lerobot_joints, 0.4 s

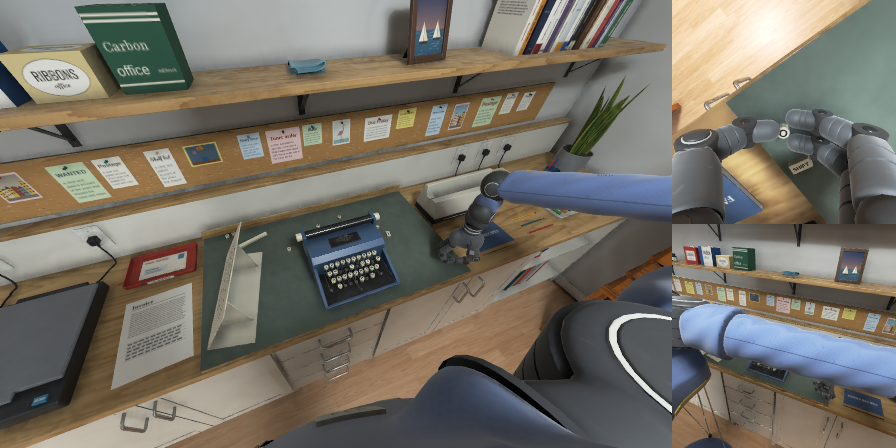R joints 77 87 -102 109 -66 -9 56, 498 -663 28, 0 1 -100, 59 81 0, 6, tips 0 -16 158, 15 11 159, -15 14 160. Torso joints 783. Base. Head -20 45. Camera 130 -38 801, 66 -24 -71, -34 -94 -1
{"j1.pos": 77.0, "j2.pos": 87.0, "j3.pos": -102.4, "j4.pos": 108.8, "j5.pos": -66.1, "j6.pos": -8.6, "j7.pos": 56.1, "grip.pos": 4, "thumb_x.pos": 0.0, "thumb_y.pos": -16.1, "thumb_z.pos": 158.2, "index_x.pos": 15.2, "index_y.pos": 11.0, "index_z.pos": 159.1, "middle_x.pos": -15.2, "middle_y.pos": 14.5, "middle_z.pos": 160.3, "t1.pos": 783.0, "forward.pos": 0.0, "left.pos": 0.0, "turn_left.pos": 0.0, "pan.pos": -19.9, "tilt.pos": 45.0}

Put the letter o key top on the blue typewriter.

{"j1.pos": 77.4, "j2.pos": 87.3, "j3.pos": -101.8, "j4.pos": 109.2, "j5.pos": -67.0, "j6.pos": -8.4, "j7.pos": 56.3, "grip.pos": 0, "thumb_x.pos": 0.0, "thumb_y.pos": -13.4, "thumb_z.pos": 156.9, "index_x.pos": 15.2, "index_y.pos": 11.4, "index_z.pos": 159.2, "middle_x.pos": -15.2, "middle_y.pos": 10.5, "middle_z.pos": 159.0, "t1.pos": 783.0, "forward.pos": 0.0, "left.pos": 0.0, "turn_left.pos": 0.0, "pan.pos": -19.9, "tilt.pos": 44.9}
